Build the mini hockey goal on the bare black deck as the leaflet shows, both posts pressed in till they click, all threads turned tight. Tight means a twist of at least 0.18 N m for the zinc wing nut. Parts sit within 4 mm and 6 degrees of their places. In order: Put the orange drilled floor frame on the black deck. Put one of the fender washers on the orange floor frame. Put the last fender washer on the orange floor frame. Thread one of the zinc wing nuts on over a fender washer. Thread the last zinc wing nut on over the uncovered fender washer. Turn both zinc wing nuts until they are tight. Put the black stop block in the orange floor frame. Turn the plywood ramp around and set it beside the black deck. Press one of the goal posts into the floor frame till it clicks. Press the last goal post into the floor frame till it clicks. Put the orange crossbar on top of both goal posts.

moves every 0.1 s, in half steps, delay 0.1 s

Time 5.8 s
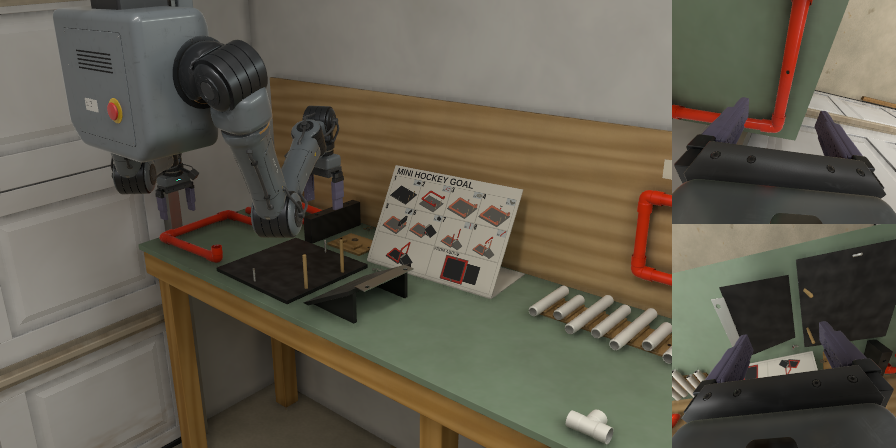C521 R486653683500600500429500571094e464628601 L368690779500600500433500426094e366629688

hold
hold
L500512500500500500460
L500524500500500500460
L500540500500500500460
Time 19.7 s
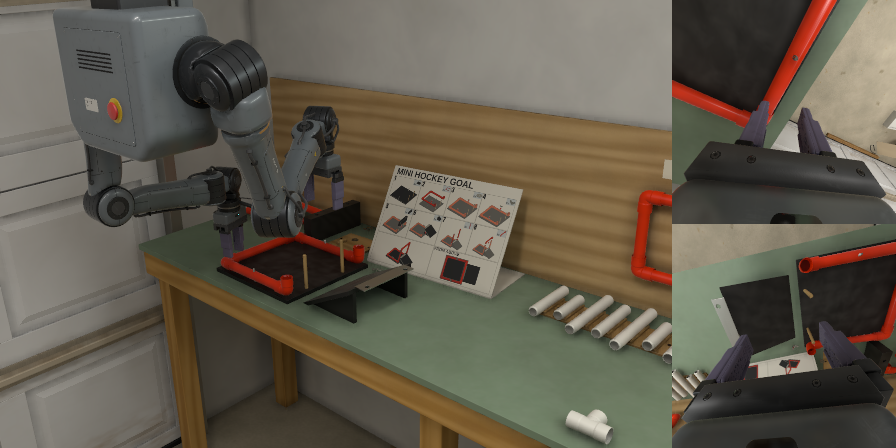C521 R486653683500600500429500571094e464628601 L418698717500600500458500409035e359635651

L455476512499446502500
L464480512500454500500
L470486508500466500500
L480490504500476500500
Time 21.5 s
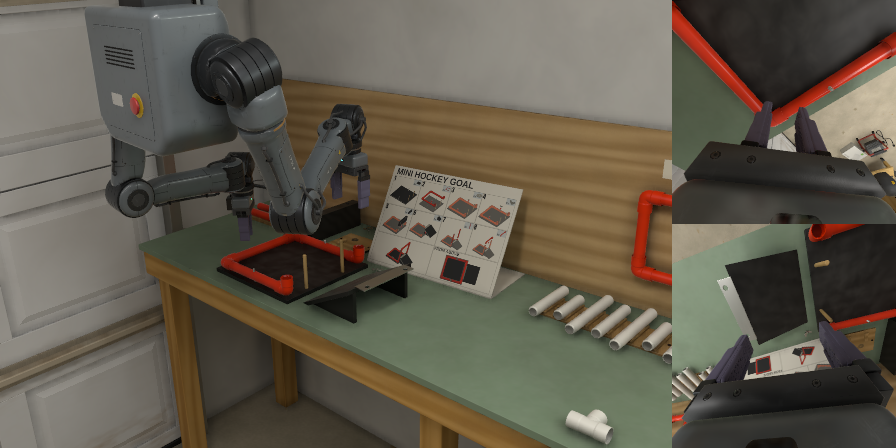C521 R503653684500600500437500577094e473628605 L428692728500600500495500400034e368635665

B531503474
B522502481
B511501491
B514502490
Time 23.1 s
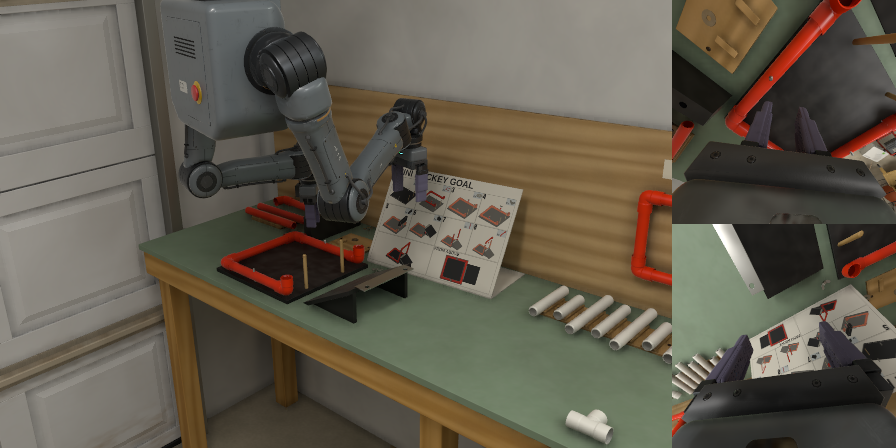C521 R542653693500600500451500587094e499628621 L475692750500600500478500402034e406635698

B530507490
B521505494
B511503497
B514504498
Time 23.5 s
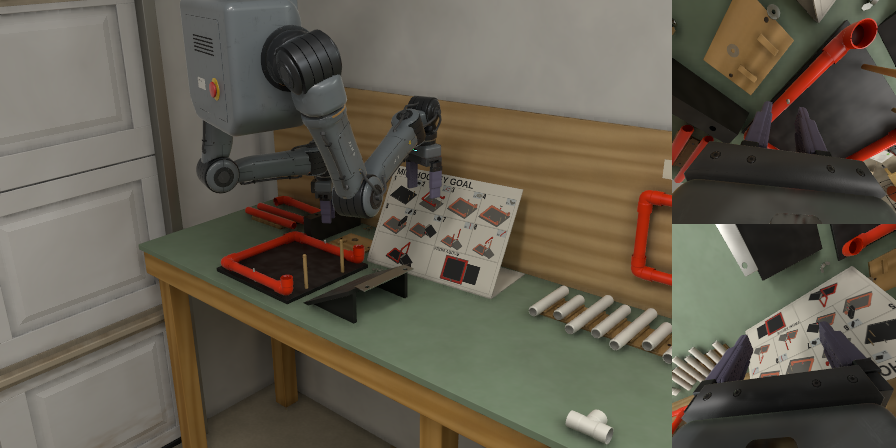C521 R553652699500600500453500588094e507628627 L487692758500600500476500403034e416635707

B525507496
B531509495
B524507496
hold
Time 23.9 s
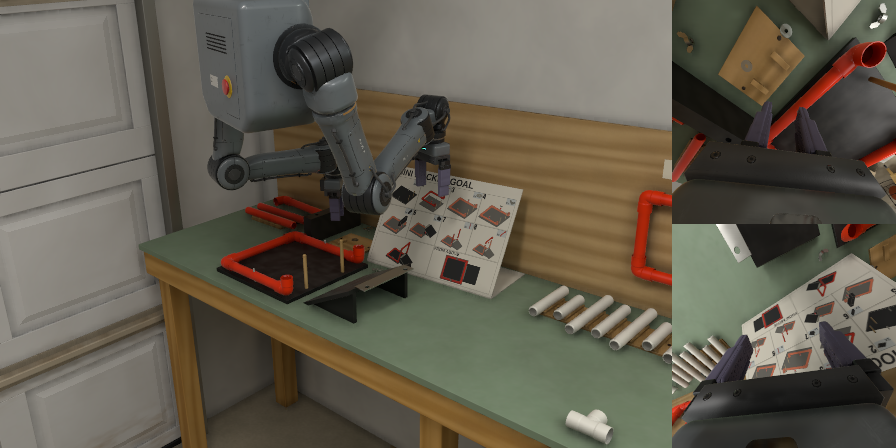C521 R558653704500600500454500589094e514628633 L493692763500600500475500403034e424635714

hold
hold
hold
hold
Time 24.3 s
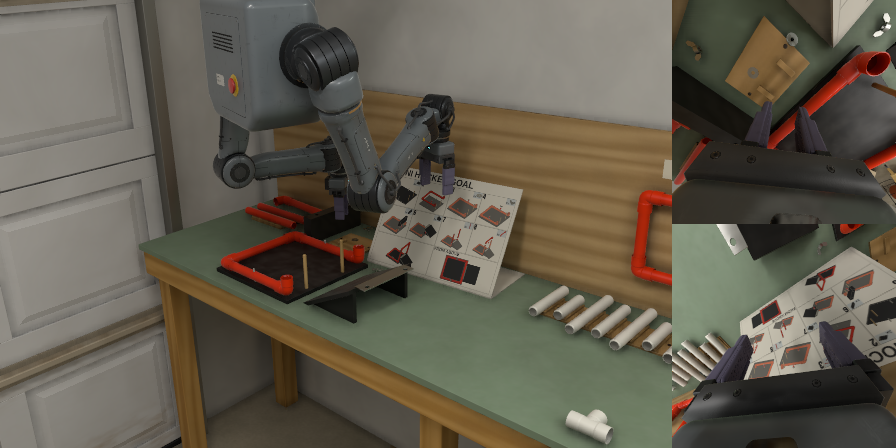C521 R561653706500600500455500589094e515628635 L497692765500600500474500403034e426635716

hold
hold
hold
L506508507
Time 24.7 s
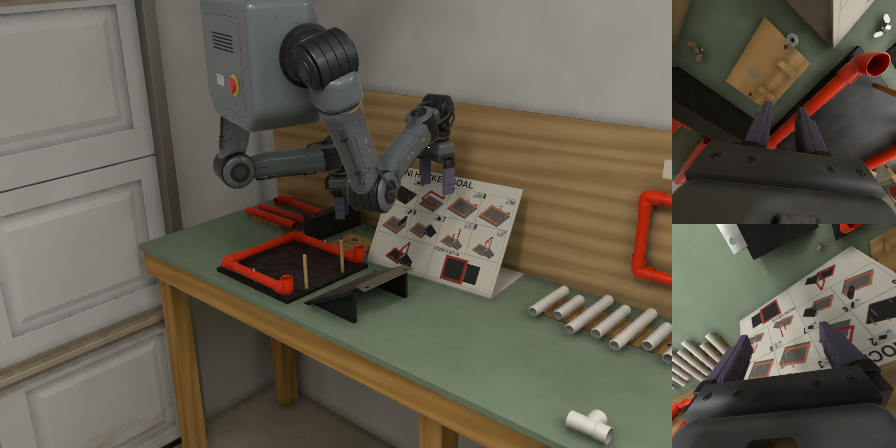C521 R561653706500600500455500589094e515628634 L497692765500600500474500403034e426635716

L512516517
L523530532
L530544545
L535550549
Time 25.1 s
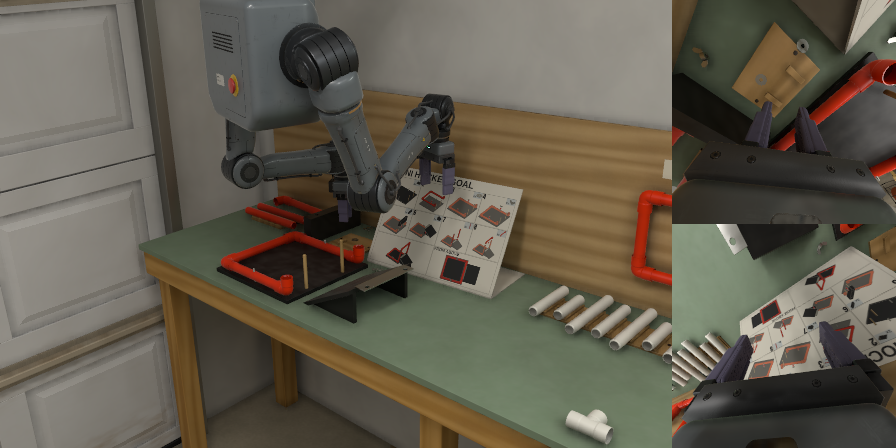C521 R561653706500600500455500589094e515628634 L500697771500600500474500403034e431636715

L534548546
L524534535
L514520522
L505510509501502498500
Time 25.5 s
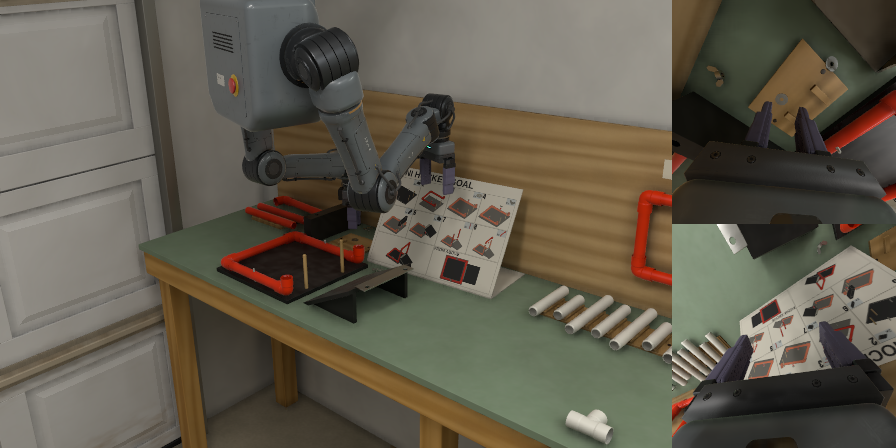C521 R562653706500600500455500589094e515628634 L507706779500600500474500403034e446635718

hold
L500500500500500500500
hold
hold
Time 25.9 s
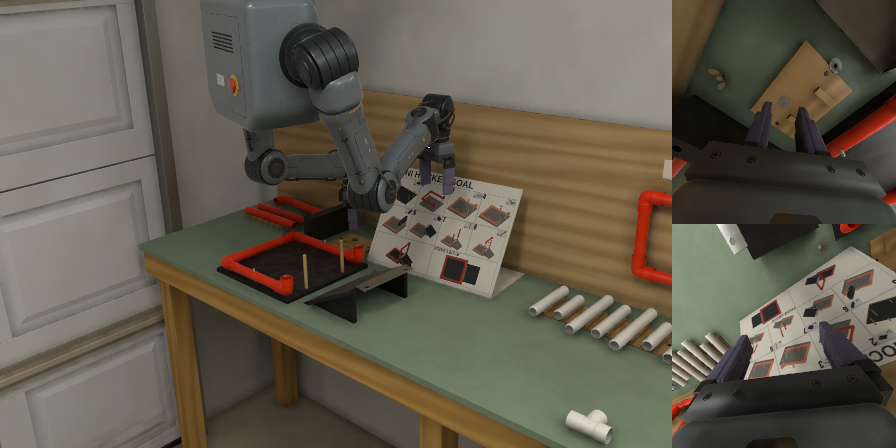C521 R562653706500600500455500589094e515628634 L507707780500600500473500404034e447635718

hold
L498512499
L498528499
L498540499
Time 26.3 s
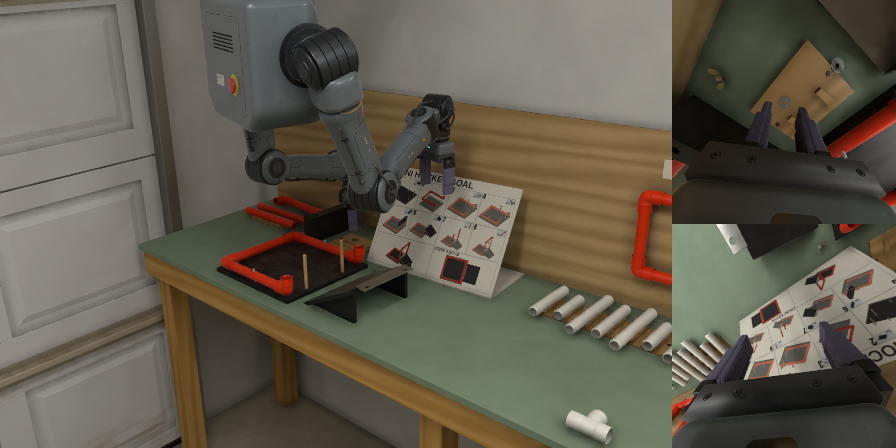C521 R562653706500600500455500589094e515628635 L507709780500600500474500404034e448635717

L497544501502500501500
L498536499
L500522500
L502508501
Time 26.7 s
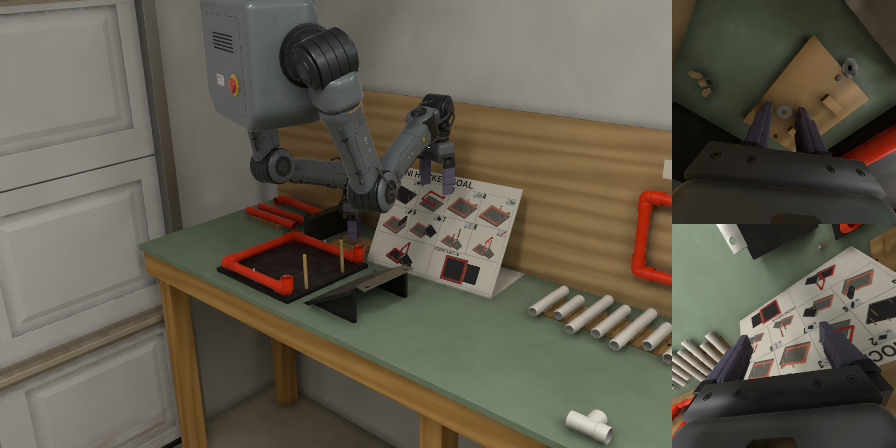C521 R562653706500600500455500589094e515628635 L506717780500600500474500404034e451635716

L500502500
hold
L500500500500500500497
hold
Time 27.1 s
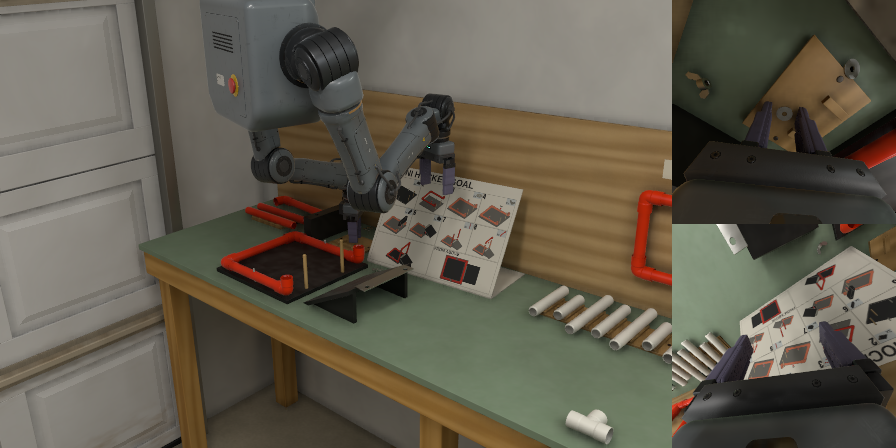C521 R562653706500600500455500589094e515628635 L506718780500600500474500404034e452634716

hold
L500500500500500500497
hold
L500500500500500500497
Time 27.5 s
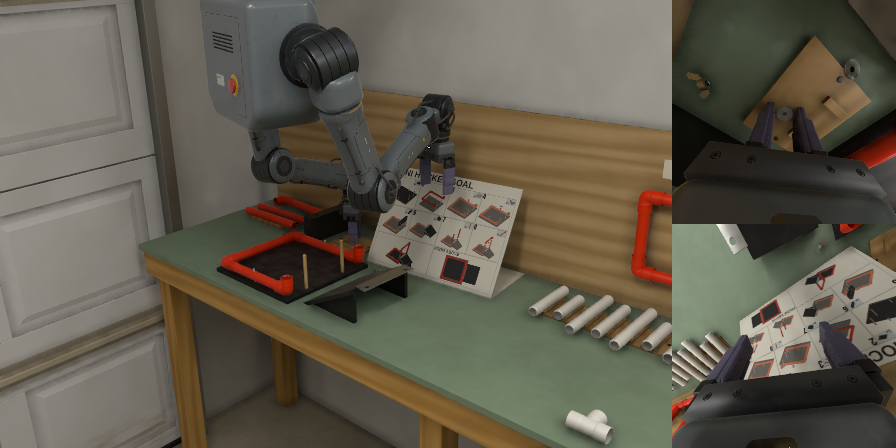C521 R562653706500600500455500589094e515628635 L507718780500600500474500404028e452634716

hold
L500500500500500500497
hold
L500500500500500500497
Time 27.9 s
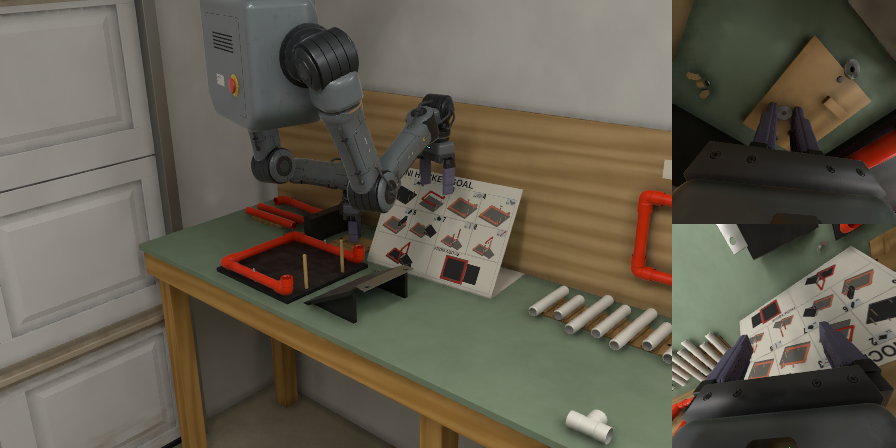C521 R562653706500600500455500589094e515628635 L507718780500600500474500404022e452634716

hold
hold
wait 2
L500490500
L500478500
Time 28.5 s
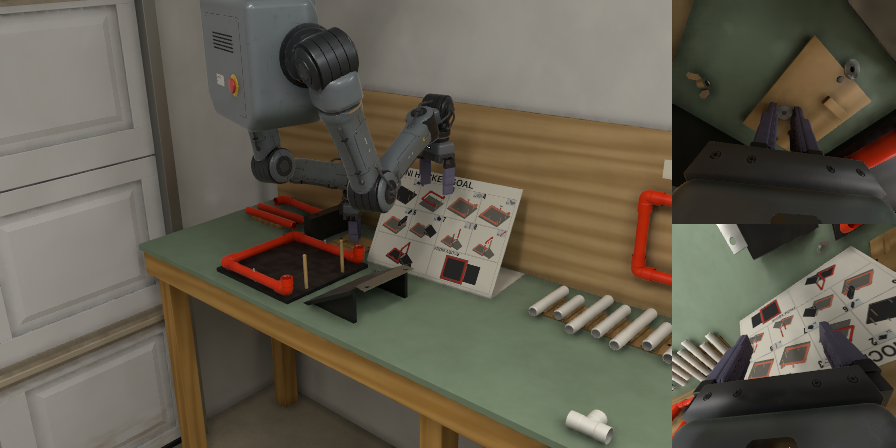C521 R562653706500600500455500589094e515628635 L507718780500600500474500404022e452634716

L499462502500500500497
L498452499
L498458499
L501474498
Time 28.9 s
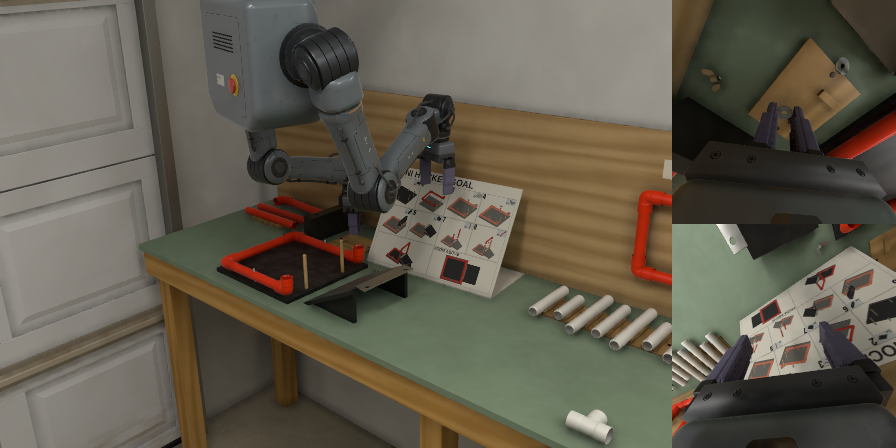C521 R562653706500600500455500589094e515628635 L506710780500600500474500404022e448635717

L502488501
L500496500
hold
L500500500
